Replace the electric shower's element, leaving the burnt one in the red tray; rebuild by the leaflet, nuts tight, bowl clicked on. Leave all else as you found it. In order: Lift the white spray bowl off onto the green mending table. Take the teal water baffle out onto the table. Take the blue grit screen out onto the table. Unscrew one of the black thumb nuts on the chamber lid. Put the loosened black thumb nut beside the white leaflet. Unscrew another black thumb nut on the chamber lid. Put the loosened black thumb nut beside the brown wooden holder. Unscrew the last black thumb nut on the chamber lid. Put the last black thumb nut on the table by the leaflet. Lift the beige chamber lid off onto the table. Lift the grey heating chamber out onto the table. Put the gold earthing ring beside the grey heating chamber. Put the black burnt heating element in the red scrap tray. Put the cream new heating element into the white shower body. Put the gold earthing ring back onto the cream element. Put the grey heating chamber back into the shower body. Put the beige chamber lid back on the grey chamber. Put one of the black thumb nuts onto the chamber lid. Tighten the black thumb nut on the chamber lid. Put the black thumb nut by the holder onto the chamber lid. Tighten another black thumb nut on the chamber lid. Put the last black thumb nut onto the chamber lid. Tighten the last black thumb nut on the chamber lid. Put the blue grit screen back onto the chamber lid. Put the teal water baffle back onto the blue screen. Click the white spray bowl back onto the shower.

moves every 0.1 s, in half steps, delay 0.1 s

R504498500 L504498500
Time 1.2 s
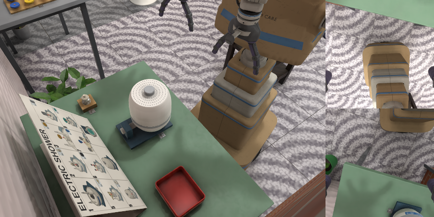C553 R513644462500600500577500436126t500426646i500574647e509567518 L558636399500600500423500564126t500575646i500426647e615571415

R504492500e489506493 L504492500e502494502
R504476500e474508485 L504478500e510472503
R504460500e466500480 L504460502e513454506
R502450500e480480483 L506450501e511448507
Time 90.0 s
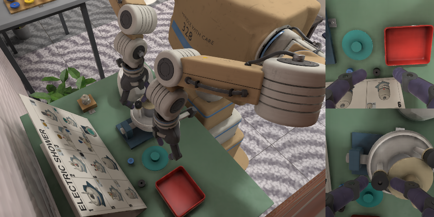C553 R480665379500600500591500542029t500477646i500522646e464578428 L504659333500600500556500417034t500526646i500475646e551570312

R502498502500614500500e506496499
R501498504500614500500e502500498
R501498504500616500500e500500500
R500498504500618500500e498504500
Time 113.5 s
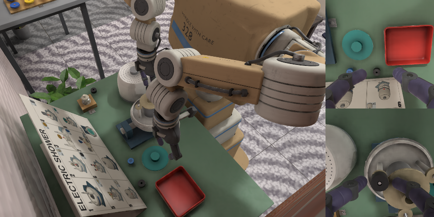C553 R489666397500600500549500413033t500475646i500525647e459574436 L504659333500600500556500417034t500526646i500475646e551570312

hold
Rt500506500i500494500
Rt500506500i500494500
Rt500505498i500493497
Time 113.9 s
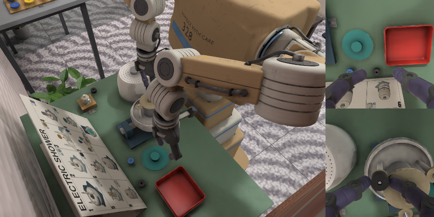C553 R489666397500600500549500413021t500481647i500519647e459574436 L504659333500600500556500417034t500526646i500475646e551570312

Rt500515493i500478490
Rt500524488i500466481
Rt500526487i500464479
Rt500526487i500464479
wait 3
R504496502500492500500
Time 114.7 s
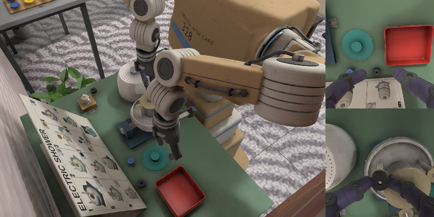C553 R489667397500600500549500413017t500483645i500517646e459574436 L504659333500600500556500417034t500526646i500475646e551570312

R504496502500452500500
R504496502500410500500
R503496504500390500500e510482503
R503496504500386500500
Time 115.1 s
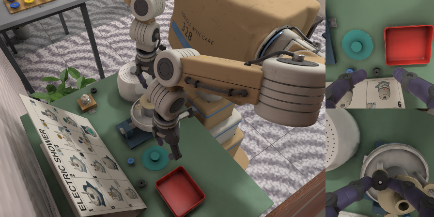C553 R489667396500600500587500451017t500483645i500517646e460572436 L504659333500600500556500417034t500526646i500475646e551570312

R501496504500384500500
R501496506500382500500
R501496506500386500500e514482504
R499496506502382500500
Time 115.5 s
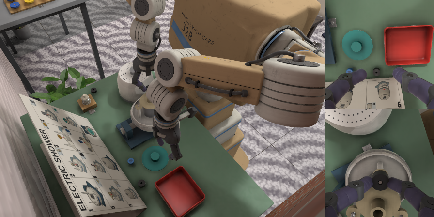C553 R489667396500600499597500523017t500483645i500517646e462570436 L504659333500600500556500417034t500526646i500475646e551570312

R499496506502386502500
R497496506500384500500
R497496506500384500500e514482504
R495496505500384500500
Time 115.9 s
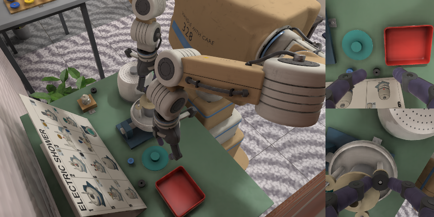C553 R490667396500600500538500593017t500483645i500517646e466565437 L504659333500600500556500417034t500526646i500475646e551570312

R496496503500386502500
R496496503500384502500
R496496503500386500500e516482502
R496496501500384500500
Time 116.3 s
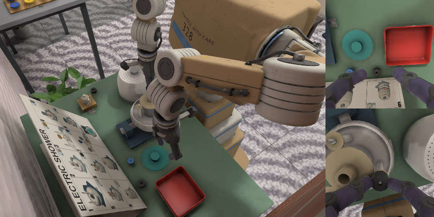C553 R490667397500600501455500590017t500483645i500517646e469562437 L504659333500600500556500417034t500526646i500475646e551570312

R496496501498386500500
R496494501498384500500
R496494500498382500500e520484501
R496496500500382502500
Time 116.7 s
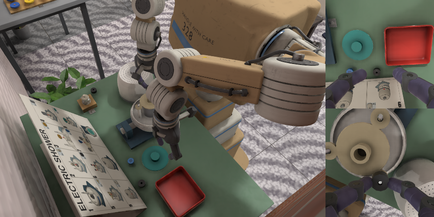C553 R489666397501600501403500526017t500483645i500517646e472559437 L504659333500600500556500417034t500526646i500475646e551570312

R498496498498384502500
R498494498498386500500
R498494498498386500500
R500496498500392500500e522490499
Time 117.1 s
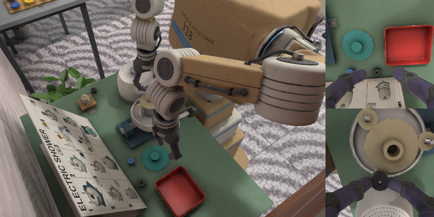C553 R489666397500600501411500454017t500483645i500517646e475557437 L504659333500600500556500417034t500526646i500475646e551570312

R500496498500430500500
R502494498498474500500
hold
hold
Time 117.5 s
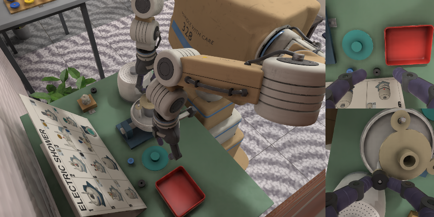C553 R489666397500600500437500422017t500483645i500516646e478555437 L504659333500600500556500417034t500526646i500475646e551570312

Rt500520491i500472486
Rt500507498i500490497
Rt500499500i500501500
R502496498t500497500i500503500
Rt500497499i500503499
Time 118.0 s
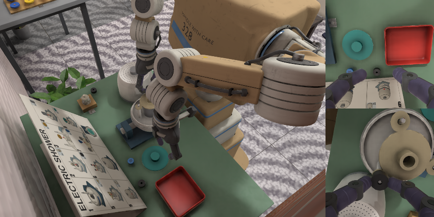C553 R489666397500600500437500422021t500480646i500518646e478555437 L504659333500600500556500417034t500526646i500475646e551570312

hold
Ri500502500
hold
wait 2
R502496502500508500500
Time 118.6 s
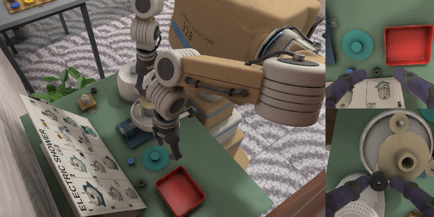C553 R489666397500600500437500422026t500478645i500521646e478555437 L504659333500600500556500417034t500526646i500475646e551570312

R502494502500546500500
R502492502500590500500
R500492504500608500500
R500496504500614500500t500499501i500501501e482510500
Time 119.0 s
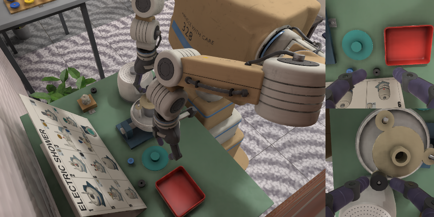C553 R489665397500600500415500447026t500478645i500521646e477556437 L504659333500600500556500417034t500526646i500475646e551570312

R502498502500612500500i500502501
R502498502500616500500
R502498502500614500500t500499500
R500498502500612502500e486512498
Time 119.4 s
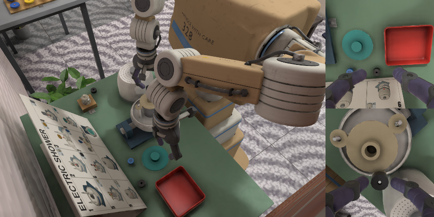C553 R489665397500600500404500529029t500477646i500522647e472558438 L504659333500600500556500417034t500526646i500475646e551570312

R500498502500616502500
R502498502500616500500
R501498504500614500500
R501498504500612500500e488512499
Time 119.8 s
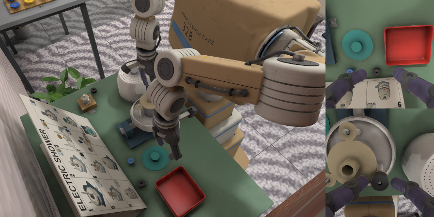C553 R489665397500600500459500591030t500476646i500523647e469561438 L504659333500600500556500417034t500526646i500475646e551570312

R502498502500614500500
R502498502500614500500
R502498502500614500500
R502498502500614502500e488514497
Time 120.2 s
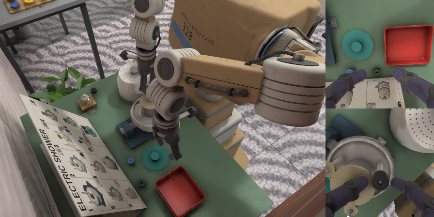C553 R489665397500600500550500587030t500476646i500523647e464565437 L504659333500600500556500417034t500526646i500475646e551570312

R502498502500616502500
R501500504500612500500
R500498502500612500500e488516499
R500498502500614500500
